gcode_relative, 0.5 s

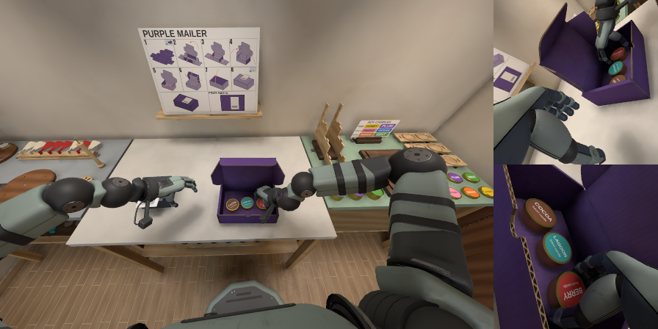R 446 -109 21, 1 0 -100, 92 40 1, 51, tips 13 6 105, 18 70 105, 3 70 105, -11 63 103. L 438 164 140, 11 -14 -98, -60 78 -18, 63, tips 12 -2 105, 17 -77 106, 3 -77 105, -10 -77 103. Base. Camera 132 -8 627, 66 -8 -75, -11 -99 0

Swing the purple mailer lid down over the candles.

T1 G91 G1 X0.0 Y0.0 Z0.0 A0.0 B0.0 C0.0 S63.9
T1 M100 (thumb) -0.3 -5.9 0.0
T1 M100 (index) -0.9 6.9 0.1
T1 M100 (middle) 0.0 7.6 0.0
T1 M100 (ring) 0.0 14.2 0.0
T2 G91 G1 X0.0 Y0.0 Z0.0 A0.0 B0.0 C0.0 S62.9
